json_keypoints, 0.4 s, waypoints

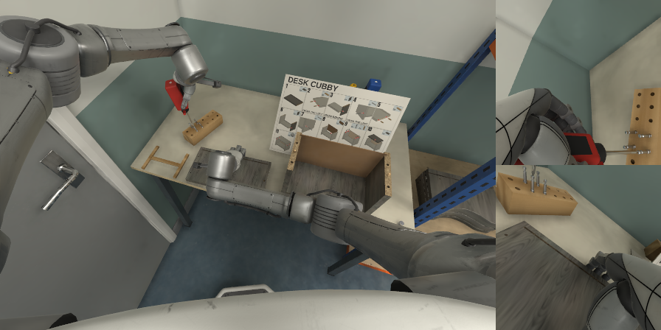R 610 18 806, -2 1 -100, 94 -35 -2, 104, tips 6 -38 116, 25 137 117, 7 137 118, -12 136 115. L 801 168 1007, -6 36 -93, -99 -12 2, 35, tips 14 -24 134, 24 -74 135, 7 -75 136, -10 -76 131. Base. Head -5 56. Camera 128 -6 1568, 55 -5 -83, -9 -100 0
{"right": {"points": [612.2, 16.7, 926.1, 551.5, 39.4, 807.7, 667.5, -3.6, 804.6], "thumb": [5.9, -37.5, 115.8], "index": [24.9, 136.6, 117.0], "middle": [6.5, 136.5, 117.9], "ring": [-11.7, 135.9, 114.7]}, "left": {"points": [808.0, 124.5, 1119.1, 773.9, 164.5, 1007.8, 828.5, 170.9, 1006.9], "thumb": [14.1, -23.5, 134.3], "index": [24.4, -74.2, 135.3], "middle": [6.8, -75.4, 135.5], "ring": [-10.4, -76.2, 131.4]}, "base": [0.0, 0.0, 0.000], "head": [-0.089, 0.976]}

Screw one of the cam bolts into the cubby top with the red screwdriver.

{"right": {"points": [610.9, 16.6, 923.7, 551.3, 39.1, 804.7, 667.2, -4.0, 802.7], "thumb": [2.9, -32.5, 118.8], "index": [24.9, 135.5, 117.7], "middle": [6.5, 135.9, 118.0], "ring": [-11.7, 134.4, 115.5]}, "left": {"points": [807.5, 124.0, 1118.0, 780.7, 165.1, 1006.7, 820.7, 169.7, 1006.0], "thumb": [20.1, -82.3, 101.3], "index": [21.4, -39.9, 120.3], "middle": [5.3, -55.6, 128.4], "ring": [-11.0, -66.8, 128.6]}}
